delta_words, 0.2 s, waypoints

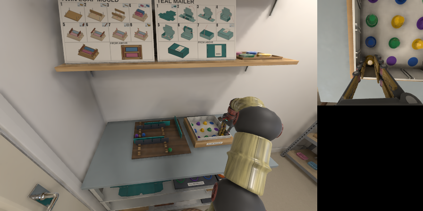R 495 659 577, -1 100 0, -20 0 98, 26. Base. Camera 707, 0 56 83, 100 0 0

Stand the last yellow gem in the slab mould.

R down 1 tipaway 0 open 15 B500500500
